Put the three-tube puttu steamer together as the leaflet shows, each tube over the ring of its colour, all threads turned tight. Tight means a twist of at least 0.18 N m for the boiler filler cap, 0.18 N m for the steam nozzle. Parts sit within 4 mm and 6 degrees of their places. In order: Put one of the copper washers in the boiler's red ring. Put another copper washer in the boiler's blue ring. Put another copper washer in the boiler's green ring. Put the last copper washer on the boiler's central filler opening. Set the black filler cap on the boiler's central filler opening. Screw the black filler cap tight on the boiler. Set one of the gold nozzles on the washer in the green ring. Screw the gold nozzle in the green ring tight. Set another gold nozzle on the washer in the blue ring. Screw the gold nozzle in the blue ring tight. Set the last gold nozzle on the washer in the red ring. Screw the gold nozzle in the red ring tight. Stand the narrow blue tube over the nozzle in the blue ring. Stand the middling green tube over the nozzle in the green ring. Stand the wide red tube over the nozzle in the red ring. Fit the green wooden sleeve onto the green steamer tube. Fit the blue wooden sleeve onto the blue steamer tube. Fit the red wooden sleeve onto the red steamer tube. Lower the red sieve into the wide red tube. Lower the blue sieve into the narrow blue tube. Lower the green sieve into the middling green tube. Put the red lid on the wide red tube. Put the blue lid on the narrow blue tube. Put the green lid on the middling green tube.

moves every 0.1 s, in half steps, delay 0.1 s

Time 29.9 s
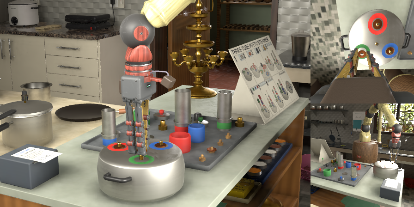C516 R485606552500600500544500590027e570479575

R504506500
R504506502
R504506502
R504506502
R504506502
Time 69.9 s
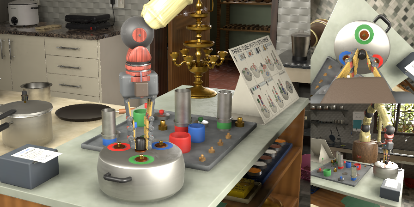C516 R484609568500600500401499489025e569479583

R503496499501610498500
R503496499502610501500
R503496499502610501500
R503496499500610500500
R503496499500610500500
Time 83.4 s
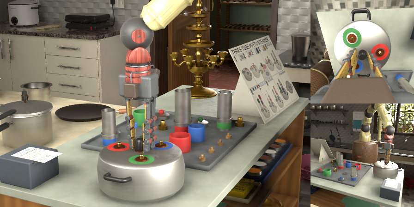C516 R485610568500600500407501536034e569480583

R502496501499390502500
R504494500500390500500
R504496500498390499500
R502496501498390499500
R502496501498390499500
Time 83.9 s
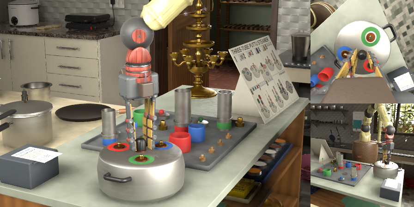C516 R485610568500600500421500439034e569480583

R502496501497394501500
R504496500499414502500
R504496502500438500500
R504494500500466500500
R502496501
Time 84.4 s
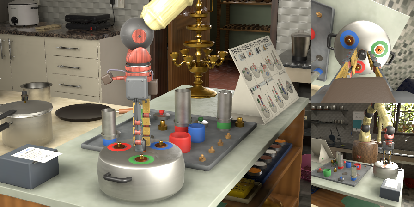C516 R485610568500600500493500400034e569480583

hold
R504496502500500500477
hold
hold
hold
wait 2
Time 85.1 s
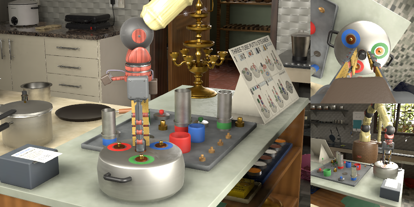C516 R485609568500600500498500400034e569480583

hold
hold
hold
hold
hold
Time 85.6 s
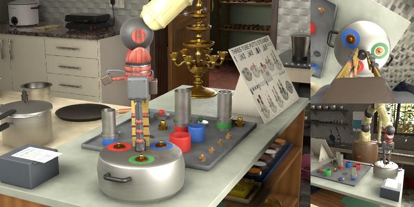C516 R485609568500600500498500400026e569480583

hold
hold
hold
R502496501502544501500
R502496501502586501500
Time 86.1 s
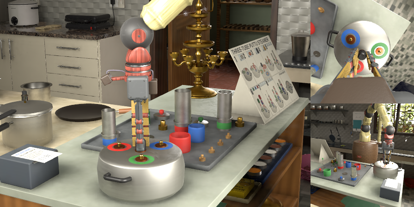C516 R485609568500600500495500400025e569480583

R502496501502602501500
R502496501502604501500
R502496501503606499500
R504496502503604499500
R504496502503604499500
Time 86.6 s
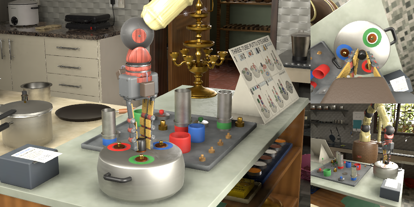C516 R484610568500600499415499447025e569480583

R504496502503604499500
R504496502503604497500
R504496502503604497500
R504496502502606496500
R504496500501606498500
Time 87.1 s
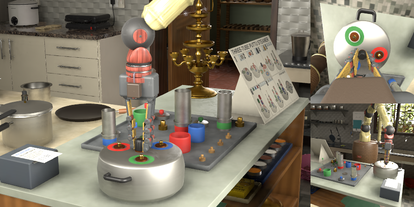C516 R484610568499600500408499539025e570480583

R504496500501604498500
R503496499501604498500
R503496499501606498500
R503496499501606498500
R503496499500604500500
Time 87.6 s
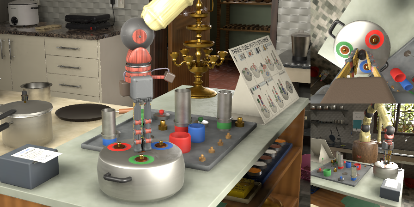C516 R484610568500600500481500598025e569480583

R503496499500604500500
R503496499500604500500
R503496499502604501500
R503496499502606501500
R503496499502602501500
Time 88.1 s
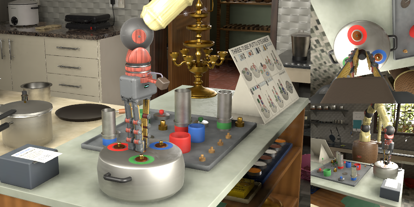C516 R485610568500600500569500572025e569480583

R503496499500584500500
R502496501500562500500
R502496501502544501500
R502496501502534501500
R503496499500528500500
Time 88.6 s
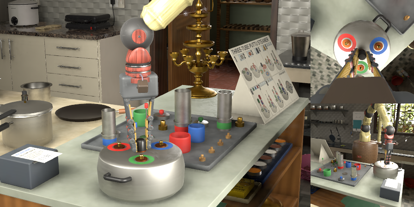C516 R485610568500600500598500517025e569480583

R502496501500528500500
R502496501500528500500
R502496501502528501500
R502496501502528501500
R502496501500526500500
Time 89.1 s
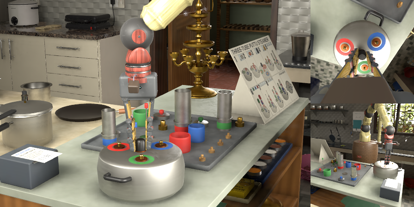C516 R485610568501600500600499491025e569480583

R502496501499516502500
hold
hold
R502496501499502502511
hold
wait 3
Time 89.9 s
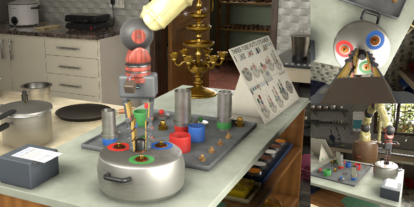C516 R485610568501600500598499483025e569480583

hold
Re482502496
R504496500
hold
hold
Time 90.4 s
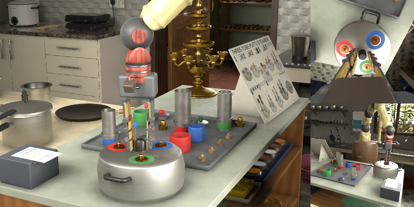C516 R484610568500600500598500482036e569480583

hold
R504478502
R504458502500500500495
R510434511500504500500
R521426527500506500500
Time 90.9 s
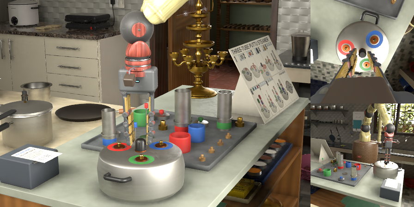C516 R485604568500600500598500482036e570477583

R538430554500506500500
R552448575501506498500
R561466585501506498500
R562474588501506498500
R564478589501506498500
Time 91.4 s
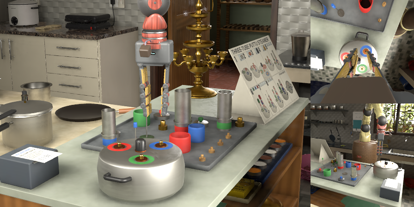C516 R496591585500600500597500476031e582465591

R565478587500506500500
R565478587500506500500
R564476589503506499500
R563476591503506499500
R564478589501506498500
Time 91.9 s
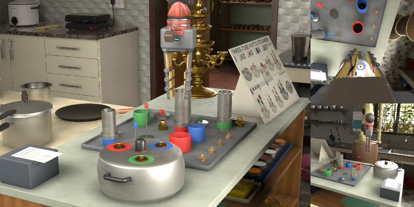C516 R513586609499600500596501470031e596455601

R564480589501506498500
R564478589501506498500
R564478589501506498500
R563478591503506499500
R563478591503506499500
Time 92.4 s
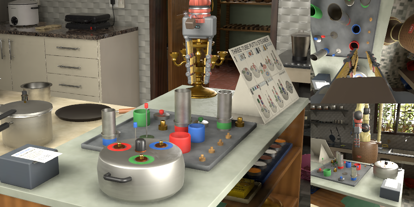C516 R529581633499600499594500465031e609450609

R563478591501506498500
R564478589501506498500
R564478589503506499500
R565476592503506499500
R565478592501506498500
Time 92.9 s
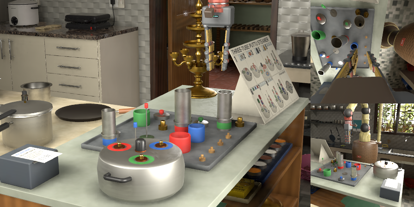C516 R545576656499600499592501460031e619446615

R563480591501506498500
R563482591503506499500
R563498586503508499500
R559522580501510498500
R546556564501510498500
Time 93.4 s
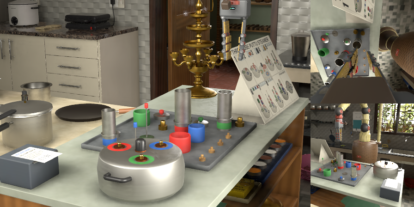C516 R561573680499600499589500454031e625445621

R534584547503510499500
R521602531503508499500
R515606520503506499500
R510608511503506499500
R508606506
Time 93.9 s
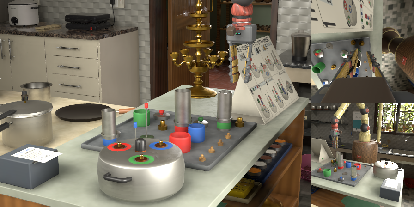C516 R568597690500600499585499447031e619454634

R505596502502504501500
R503582499502504501500
R501560498
R501538498
R501520498
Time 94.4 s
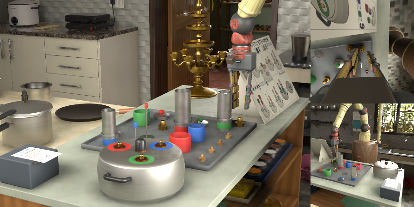C516 R569619691500600500583499444031e610465645

R501508498
hold
R501498498
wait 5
R502498496
hold
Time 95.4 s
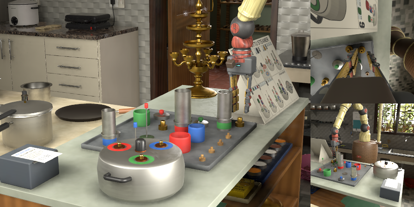C516 R569622691500600500583500444031e608467646

hold
hold
R501508498
R500520500
R500532500
R500534500
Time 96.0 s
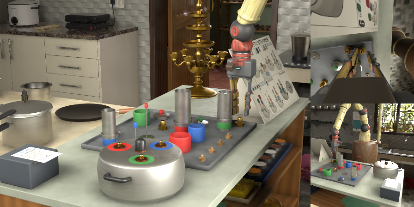C516 R569625691500600500583500444031e607468648

R503530497
R503518497
R503506499
hold
hold
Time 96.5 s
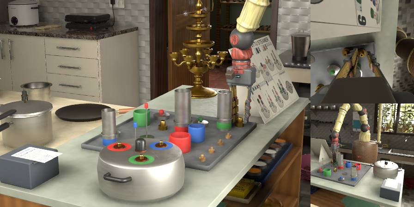C516 R569631691500600500583500444031e605473651

R501498498500502500478
hold
hold
hold
hold
hold
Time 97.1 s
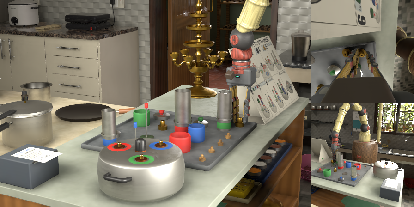C516 R569631691500600500583500444021e604473651

hold
hold
R501496498500500500493
hold
hold
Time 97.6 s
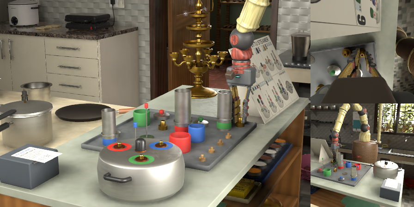C516 R569631691500600500583500444016e604473651

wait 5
R503478499500496500500
R503456499500494500500
R501426498501490503500
R501406492500486500500
R500392489500482500500
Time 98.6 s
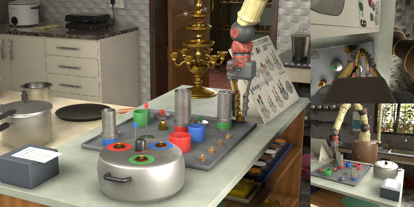C516 R569623691500600500585500448016e608467647

R498386484498480499500
R497386477498478499500
R498386469498476499500
R496390459498476499500
R496394450498474499500
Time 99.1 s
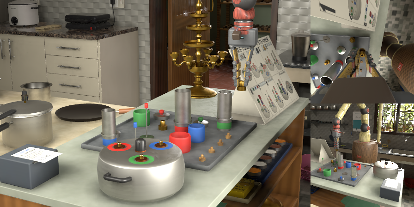C516 R568594686499600501594501465016e620452631

R491400440498472499500
R487408429498472499500
R479420419498472499500
R473432412498470499500
R465448406498470499500
